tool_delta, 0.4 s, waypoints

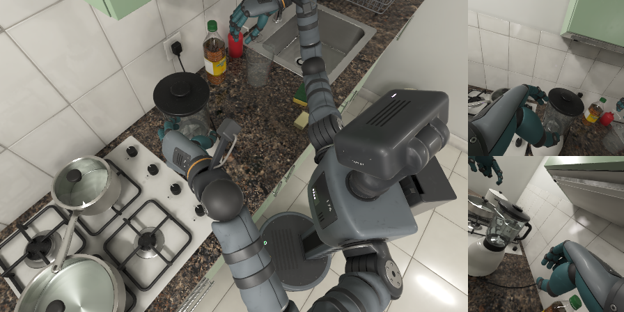R 25 523 692, -43 89 -15, -86 -45 -24, 26, tips 16 26 125, 21 67 125, 4 67 125, -12 68 122, -28 70 109. L -88 457 307, 14 60 79, 96 12 -26, 68, tips 15 -5 124, 24 -88 125, 6 -89 125, -10 -40 66, -22 -39 59. Camera 868, 0 88 47, 100 0 0

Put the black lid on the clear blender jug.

R499500501t500501500i500501500m500500500r500500500l500500500 L492509489499500500499t500500500i500500500m500500500r500500500l500500499
